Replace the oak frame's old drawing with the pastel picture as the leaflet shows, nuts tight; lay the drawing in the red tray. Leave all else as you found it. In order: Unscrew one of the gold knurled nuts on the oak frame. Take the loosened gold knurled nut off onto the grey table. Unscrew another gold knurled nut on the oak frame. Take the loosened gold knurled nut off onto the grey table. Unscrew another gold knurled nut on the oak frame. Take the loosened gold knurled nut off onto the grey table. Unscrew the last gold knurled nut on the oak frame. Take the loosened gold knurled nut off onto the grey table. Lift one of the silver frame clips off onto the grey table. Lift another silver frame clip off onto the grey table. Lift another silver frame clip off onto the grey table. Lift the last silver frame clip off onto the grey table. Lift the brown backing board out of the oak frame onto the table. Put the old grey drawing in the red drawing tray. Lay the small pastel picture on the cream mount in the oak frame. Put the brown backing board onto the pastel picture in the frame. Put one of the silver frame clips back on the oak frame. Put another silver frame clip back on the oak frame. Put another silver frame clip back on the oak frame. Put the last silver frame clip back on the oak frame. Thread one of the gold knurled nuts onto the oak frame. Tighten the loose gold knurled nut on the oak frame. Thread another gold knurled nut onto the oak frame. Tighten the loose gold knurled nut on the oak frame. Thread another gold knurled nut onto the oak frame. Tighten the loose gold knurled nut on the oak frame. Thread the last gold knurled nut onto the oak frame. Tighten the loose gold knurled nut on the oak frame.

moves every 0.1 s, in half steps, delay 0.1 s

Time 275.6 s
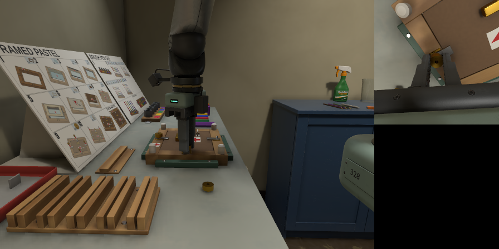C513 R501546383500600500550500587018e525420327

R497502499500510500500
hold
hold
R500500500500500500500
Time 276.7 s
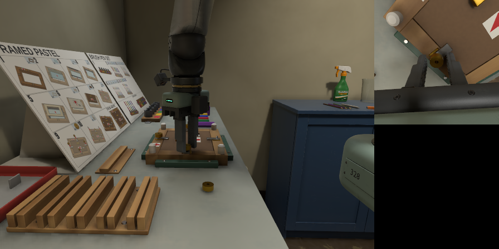C513 R501546383500600500562500579030e524421326

R500500500500480500500
R498500501500434500500
R498500501500398500500
R500500500500388500500
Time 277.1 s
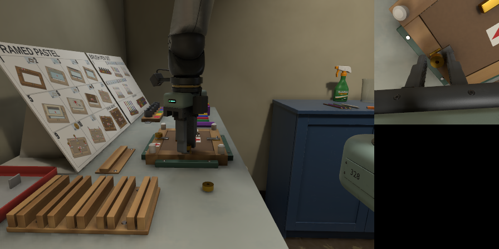C513 R501546383500600500542500591030e525420328

R500498500500386500500
R500498500500384500500
R500500500498386501500
R500500500498386501500
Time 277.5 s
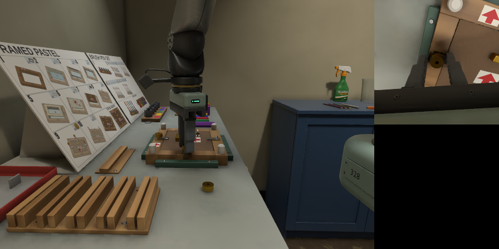C513 R501546383500600500457500590030e530415336

R500500500500386500500
R500500500500384500500
R500500500500386500500
R500500500500386500500
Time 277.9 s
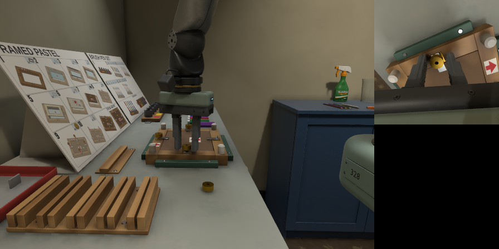C513 R501546383500600500403500523030e535413345

R500500500500386500500
R500500500500386500500
R500500500500386500500
R500500500499384498500
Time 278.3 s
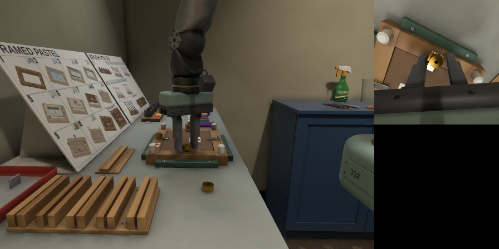C513 R501546383500600500420500439030e540411353

R500500500499386498500
R500500500500386500500
R500500500500386500500
R500500500500386500500
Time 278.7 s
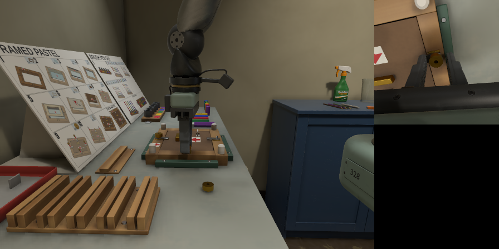C513 R501546383500600500498500400030e544411360

R500500500498386501500
R500500500498386501500
R500500500500386500500
R500500500500386500500
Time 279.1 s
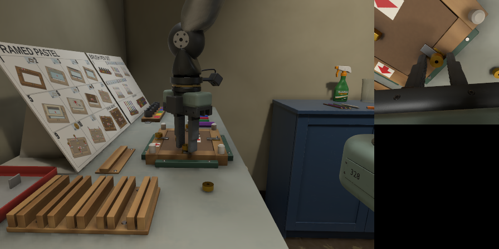C513 R501546383500600500576500435030e548412368

R500500500500386500500
R500502500500386500500
R500502500500386500500
R500500500500386500500
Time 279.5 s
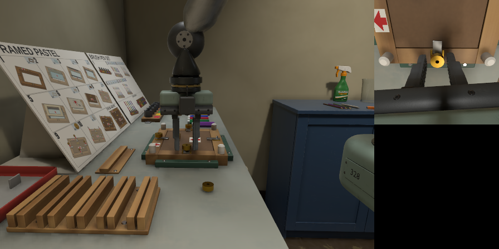C513 R501546383500600500598500518030e552413376

R500500500498396501500
R500500500498420501500
R500500500500448500470
R500500500500478500500
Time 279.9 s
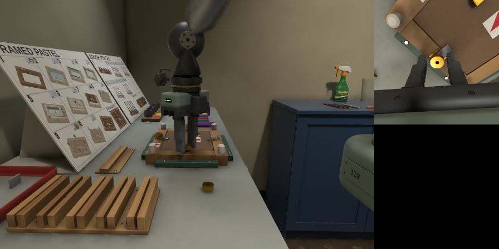C513 R501546383500600500558500581030e557416383

R500500500500496500500
hold
R499500498500518500500
R499500498500564500500
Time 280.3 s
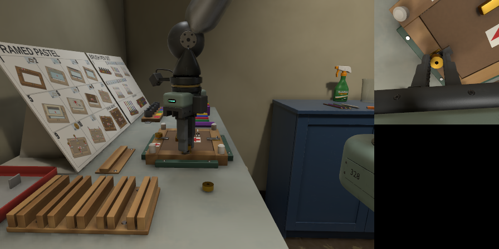C513 R501546383500600500550500587018e557417384

R499500498500602500500
R499500498500614500500
R499500498500616500500
R499500498500618500500
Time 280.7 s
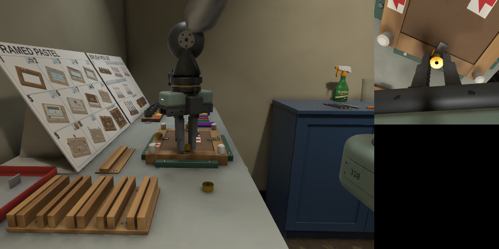C513 R501546383500600500592500539018e554414378

R499500498500618500500
R499500498500616500500
R498500496500616500500
R498500496500618500500
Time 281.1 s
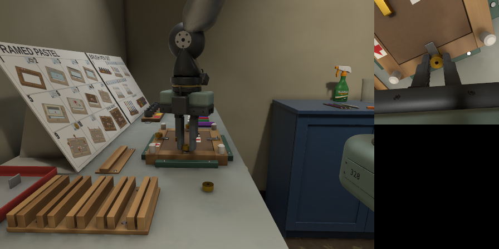C513 R501546383500600500588500453018e549412370

R497500499500616500500
R497500499500616500500
R497500499500618500500
R497500499500616500500
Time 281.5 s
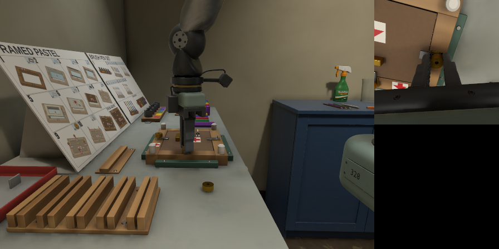C513 R501546383500600500519500402018e545411362

R497500499500616500500
R497500499500618500500
R497500499500616500500
R497500499500616500500
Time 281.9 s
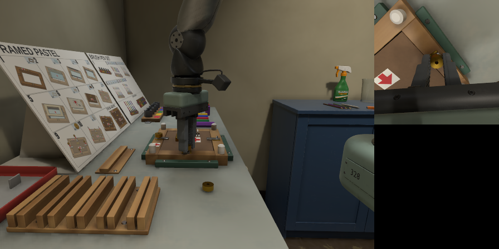C513 R501546383500600500435500424018e541411355

R498500501500616500500
R498500501500616500500
R498500501500616500500
R498500501500616500500
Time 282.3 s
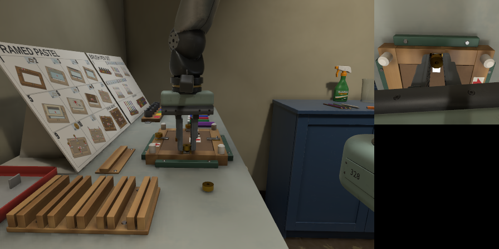C513 R501546383500600500400500503018e536412347

R500500500499616498500
R500500500499614498500
R500500500500614500500
R500500500502614499500
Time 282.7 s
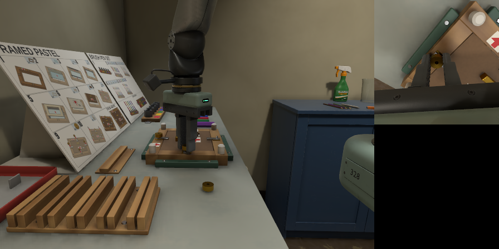C513 R501546383500600500439500579018e531415339

R500500500502614499500
R500500500500616500500
R500500500500604500500
R500500500500580500500
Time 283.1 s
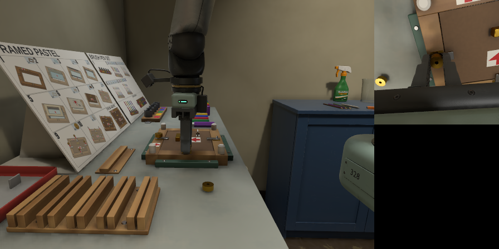C513 R501546383500600500523500597018e526419330

R499500498500552500512
R499500498500524500500
hold
hold
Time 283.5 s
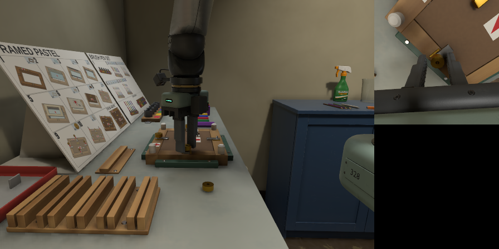C513 R501546383500600500562500579030e524422325

hold
hold
R500500500500450500500
R500500500500400500500
R501500502500386500500
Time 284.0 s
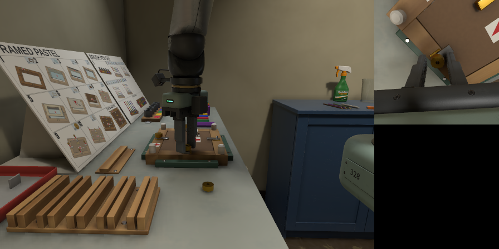C513 R501546383500600500549500587030e524421327

R500500500500386500500
R500500500500386500500
R501500502500386500500
R500500500500384500500
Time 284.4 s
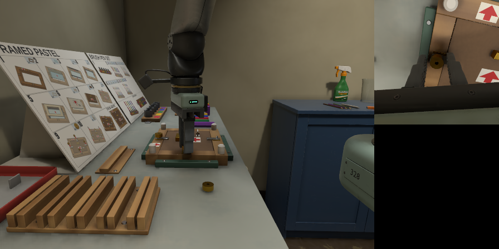C513 R501546383500600500463500593030e529416336

R500498500500384500500
R500498500500386500500
R502500499499386498500
R500500500499386498500
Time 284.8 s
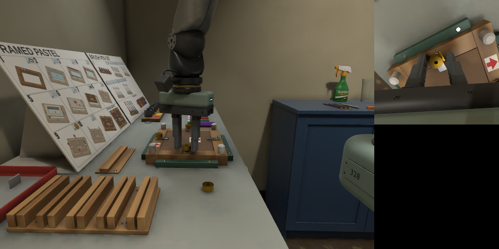C513 R501546383500600500405500530030e534413344

R500500500498386501500
R500500500498386501500
R500500500500386500500
R500500500500386500500
